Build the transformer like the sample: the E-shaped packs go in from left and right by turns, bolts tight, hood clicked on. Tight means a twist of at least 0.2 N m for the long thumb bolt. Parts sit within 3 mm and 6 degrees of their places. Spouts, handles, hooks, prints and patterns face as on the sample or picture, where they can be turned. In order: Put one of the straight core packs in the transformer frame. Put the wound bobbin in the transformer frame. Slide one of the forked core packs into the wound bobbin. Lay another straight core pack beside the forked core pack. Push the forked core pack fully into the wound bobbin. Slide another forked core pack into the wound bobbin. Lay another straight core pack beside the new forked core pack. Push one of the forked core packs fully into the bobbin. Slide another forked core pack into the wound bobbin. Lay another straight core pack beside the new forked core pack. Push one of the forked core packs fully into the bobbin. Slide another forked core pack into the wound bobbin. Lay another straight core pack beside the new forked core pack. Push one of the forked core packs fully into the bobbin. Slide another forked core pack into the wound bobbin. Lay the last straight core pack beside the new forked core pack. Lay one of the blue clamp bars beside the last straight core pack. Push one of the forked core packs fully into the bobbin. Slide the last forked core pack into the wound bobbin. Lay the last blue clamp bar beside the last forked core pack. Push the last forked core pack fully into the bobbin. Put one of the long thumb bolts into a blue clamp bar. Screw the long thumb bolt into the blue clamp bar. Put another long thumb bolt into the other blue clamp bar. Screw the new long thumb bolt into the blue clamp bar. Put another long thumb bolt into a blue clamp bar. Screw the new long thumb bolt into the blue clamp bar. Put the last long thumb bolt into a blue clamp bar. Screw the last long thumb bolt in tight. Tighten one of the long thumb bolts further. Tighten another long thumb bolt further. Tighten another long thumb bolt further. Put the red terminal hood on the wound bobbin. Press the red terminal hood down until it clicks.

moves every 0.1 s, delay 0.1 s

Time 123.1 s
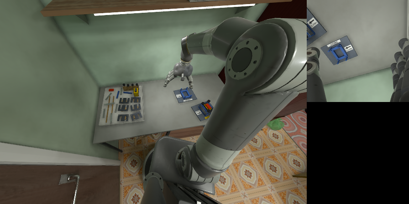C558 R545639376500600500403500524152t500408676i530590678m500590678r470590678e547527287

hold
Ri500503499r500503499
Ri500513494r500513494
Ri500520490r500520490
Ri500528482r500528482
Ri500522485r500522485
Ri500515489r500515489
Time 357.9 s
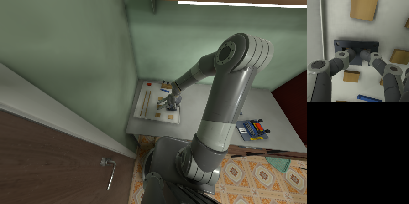C558 R541700364500600500400500505009t500483676i530618663m500514678r470616664e561546317

Ri500492506r500492505
Ri500492505r500492505
Rr500492505
Ri500497502r500492505
R500499500i500496502r500492505
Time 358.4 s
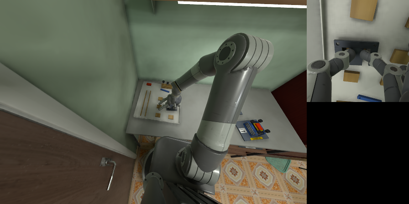C558 R541700364500600500400500505009t500483676i530605671m500514678r470605671e561546317

R500496500
R500495500
Ri500497502
Ri500496502
hold
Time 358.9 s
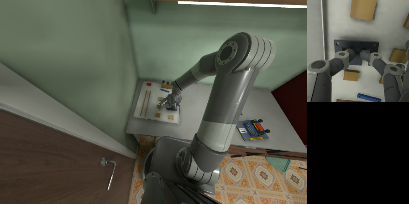C558 R540699364500600500400500505009t500483676i530601674m500514678r470598675e561545316

Ri500499500
R500497500i500499500
R500495500
R500489500i500497501
R501483500
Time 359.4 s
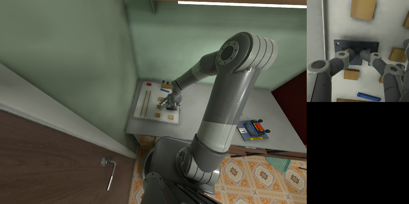C558 R540697364500600500400500505009t500483676i530598675m500514678r470598675e561545315

R502478500500501500500
R504474500500503500500
R507473500500506500500
R510476500500509500500
R513481500500512500500
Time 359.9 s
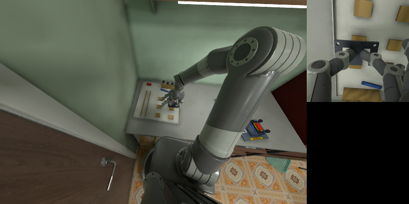C558 R543684364500600500401500512009t500483676i530595676m500514678r470598675e562538306

R516486501500515500500
R521490501499519500500
R526495501499522500500
R531498501500526499500
R534499500500530499500
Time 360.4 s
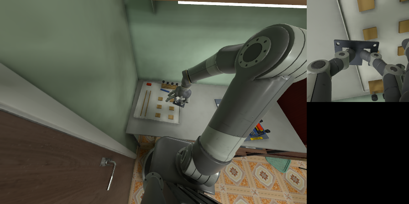C558 R555679364500600500411500546009t500483676i530595676m500514678r470598675e563535300

R538499500500534500500
R543499501500537500500
R547500502500540500500
R547500501500542499500
R547499501500542499500
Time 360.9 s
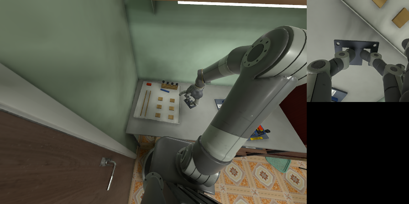C558 R578679365500600500464500593009t500483676i530595676m500514678r470598675e566535300

R547499501500541499500
R548499501500541499500
R548499502501542499500
R548499501501542500500
R548499501500542500500
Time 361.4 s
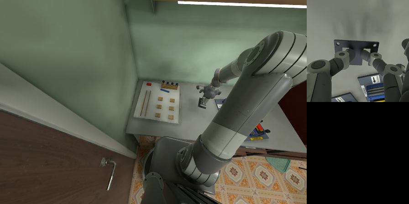C558 R605678365500600500544500590009t500483676i530595676m500514678r470598675e571539303

R548500501500542499500
R547500502500541499500
R547499501500541499500
R548499501501542499500
R548499501501542499500
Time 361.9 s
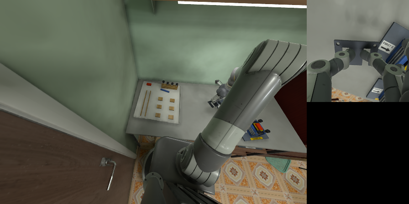C558 R631678366500600499596500529009t500483676i530595676m500514678r470598675e578546310

R548499501500542499500
R547499501500541500500
R548500501500542500500
R548500501500542499500
R546499501501540499500
